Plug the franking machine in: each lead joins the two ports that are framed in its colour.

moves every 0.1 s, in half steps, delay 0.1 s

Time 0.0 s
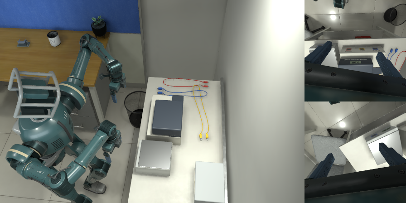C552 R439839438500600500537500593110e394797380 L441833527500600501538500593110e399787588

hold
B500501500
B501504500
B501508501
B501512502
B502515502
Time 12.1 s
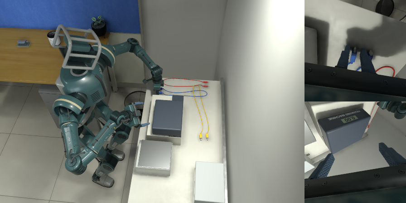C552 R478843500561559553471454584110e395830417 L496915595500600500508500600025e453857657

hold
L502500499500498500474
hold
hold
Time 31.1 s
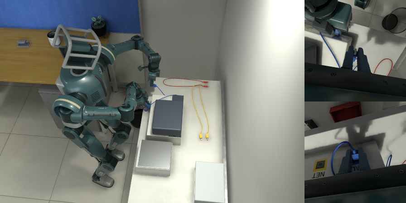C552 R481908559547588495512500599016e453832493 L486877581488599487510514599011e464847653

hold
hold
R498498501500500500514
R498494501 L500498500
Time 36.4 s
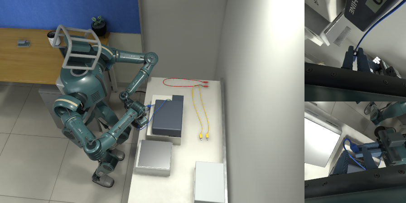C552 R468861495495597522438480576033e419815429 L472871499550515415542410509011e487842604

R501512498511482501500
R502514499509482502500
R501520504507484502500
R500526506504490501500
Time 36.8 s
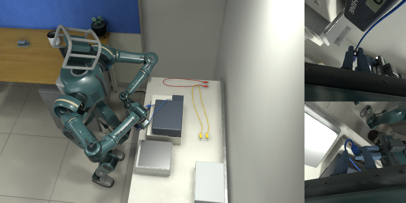C552 R468864495490596528428474565033e419819428 L472871499550515415542410509011e487842604

R498528507502496499500
R496524507502498499500
R497514505
hold
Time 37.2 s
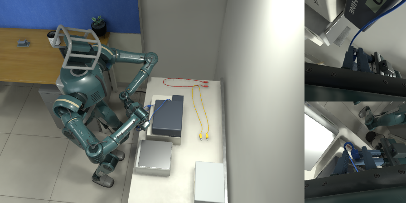C552 R468870496489595530426472561033e420822428 L472871499550515415542410509011e487842604

hold
R500500500500500500467
hold
hold
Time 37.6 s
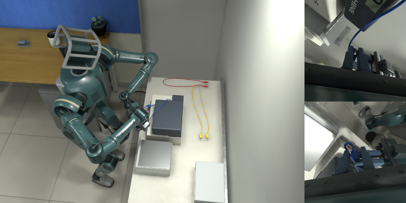C552 R468870496489595530426473562023e420822428 L472871499550515415542410509011e487842604

hold
R500500500
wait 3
L500500500500500500515
hold
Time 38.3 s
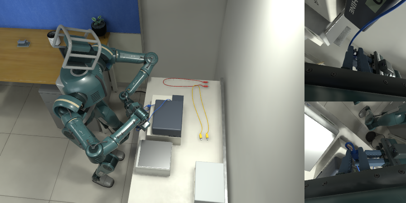C552 R468870496489595529426473562016e420822428 L472871499550515415542410509011e487842604

hold
hold
L495498512
L482494532
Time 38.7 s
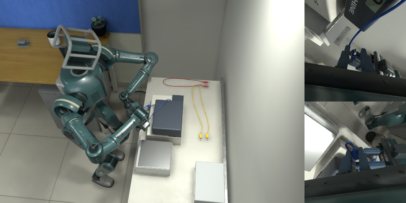C552 R468870496489595530426473561016e420822428 L472871499550515415542410509026e487842604

L480490547502500501500
L488484553507500504500e499474540
R496506509499504498500 L509476545517500508500e504440545
R489518526501510496500 L534472532526502511500e503408547
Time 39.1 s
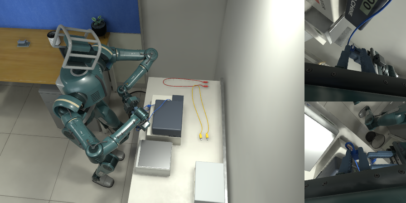C552 R468870496490595530426473562016e420822428 L469868509550520415544411505026e486840611

R478532546502516493500 L549466526531502514500
R470544563504522491500 L551460527534502517500
R467548568503524489500 L547458532534502517500
R469546565503524489500e513514509 L543456535534502517500
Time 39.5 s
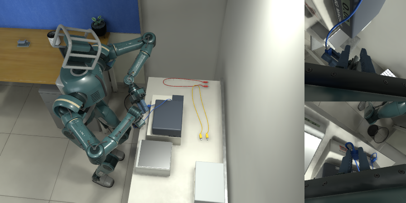C552 R463878507499595532434476571016e420825428 L479860516545544422554417484026e485817622

R474536555504520493500e515508510 L538458537534502517500
R481524537503512495500e513512511 L531458537532502516500
R489512520501508498500e508506506 L524464533525500514500
R496504509e505502505 L513474525517500510500
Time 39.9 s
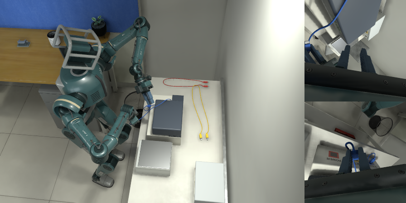C552 R457885518508594533442477578016e423828430 L486850524537566434563430465026e475793630

L507488517512500505500e482472503
L502496506505500503500
R499500498
hold
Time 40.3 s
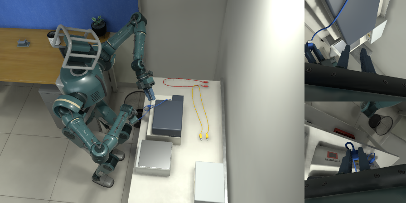C552 R457885518509594534443477579016e423828431 L487848526534571439565435460026e471786631

hold
B501500496
B503501485
B506503469
B510504454
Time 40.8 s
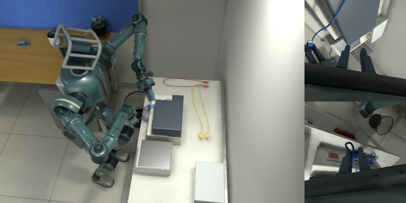C552 R457885517509594533444477580016e422828430 L487848524533571438564435459026e473786629

B512505443
B514505435
B514505432
B514505434
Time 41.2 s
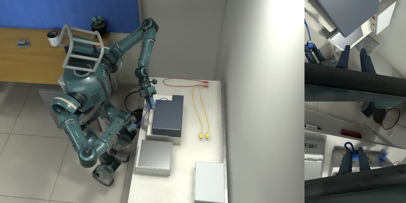C552 R456885505515594531458477588016e406828425 L487848507522571433557435449026e490786613

B512505440
B510504450
L501500502 B508503463
B505502478
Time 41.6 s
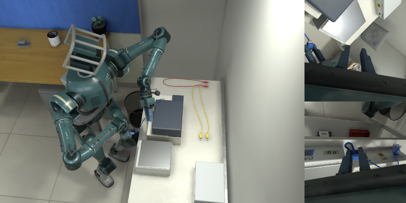C552 R452885492520594528475477594016e389828423 L483848488509571431546435439026e506786592

hold
hold
hold
hold
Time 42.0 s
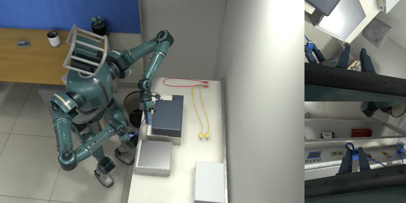C552 R451885489521594527479477595016e385828423 L482848485507571430544435438026e509786587

hold
hold
R498508478497506497500 L503514489508500500500
R496516451491512492500 L506532476517498501500
R493526423488520487500 L508550462525498501500
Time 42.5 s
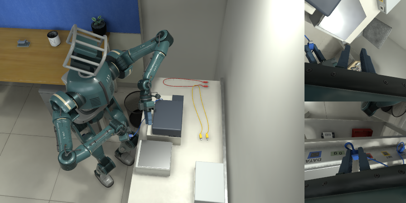C552 R451886487523594526480478596016e384828422 L483849484507573432544437436026e509785586

R490532407485524485500 L513558457532498501500
R490534399485526484500 L513564452536498502500
R489532397484526482500 L513564451536498502500
R489532403485526484500 L512564453534498501500
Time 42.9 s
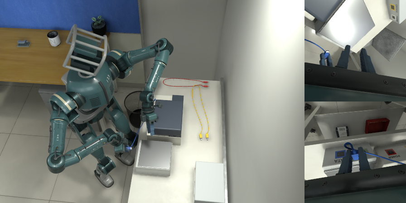C552 R450892468536593512495489599016e368831420 L485861475506587451546454424026e507786567

R490528415486522487500 L512562455534498501500e477538405
R495520437489516491500 L512560455534496501500e471544406
R497512459494510493500 L511558457532496501500e470550415
R499506482497506497500 L508560471521498502500e478550438
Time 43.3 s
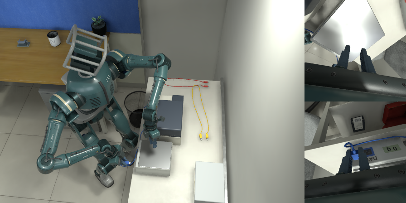C552 R448898450546589496511499599016e356833421 L488875465505597475548476416026e503795545

R499502496 L505562482513500501500e487546460
L504556493e493536475
L503546497e497522488
L502532499e500516494
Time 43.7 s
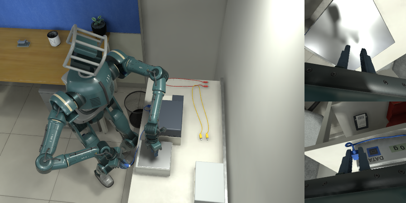C552 R448899448547588494513500599016e355834421 L489888460504599488549487414026e499805535

L500522500
hold
L500514500
hold
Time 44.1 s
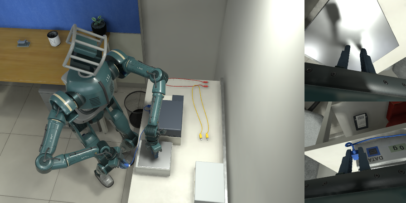C552 R448899448547588494513500599016e355834421 L489892460505599487549486414025e499807534

hold
R510514520 L500516500
R520528540499498498500e539516497 L500518500
R521532546
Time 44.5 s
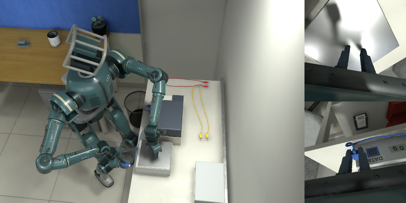C552 R448900450547588494513500599016e357835421 L489892460505599487549487414026e499808534

R521530544501498498500
R519522530
R518512513
R516504504
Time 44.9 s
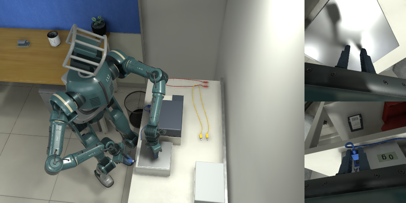C552 R453906459549587495512499599016e365840421 L489892460504599488549487414026e499808534

R514502498
R515500496
R518500497
R520500496
